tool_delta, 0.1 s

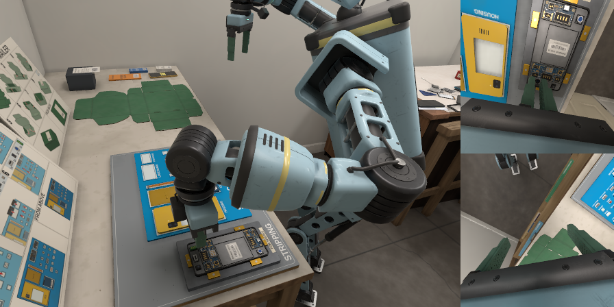R 41 247 986, 0 100 0, -42 0 -91, 110. L -38 456 370, 4 100 2, 35 1 -94, 10. Base. Camera 518, 3 56 83, 100 -5 0

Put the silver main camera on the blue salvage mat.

R500500500 L498451498500500500498 B500500500
